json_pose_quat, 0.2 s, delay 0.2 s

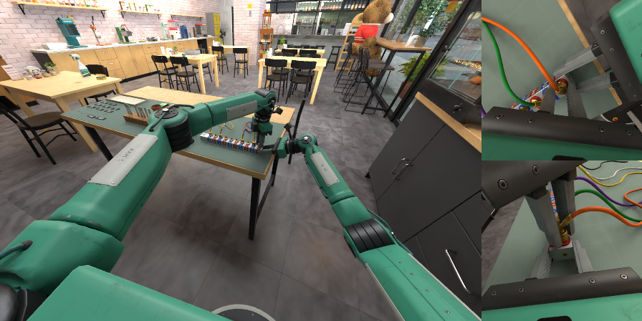R 768 90 20, 12 92 -38, 99 -13 0, 35. L 774 102 49, 0 1 -100, -81 -58 0, 18. Camera 139 23 474, 74 20 -64, 26 -97 0
{"right": {"position": [0.768, 0.090, 0.020], "rotation": [0.369, -0.625, -0.547, -0.417], "gripper": 0.035}, "left": {"position": [0.774, 0.102, 0.049], "rotation": [0.004, -0.890, 0.456, 0.005], "gripper": 0.018}}

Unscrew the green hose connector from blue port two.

{"right": {"position": [0.767, 0.089, 0.020], "rotation": [0.369, -0.624, -0.548, -0.416], "gripper": 0.024}, "left": {"position": [0.773, 0.101, 0.051], "rotation": [0.003, -0.996, 0.089, 0.002]}}
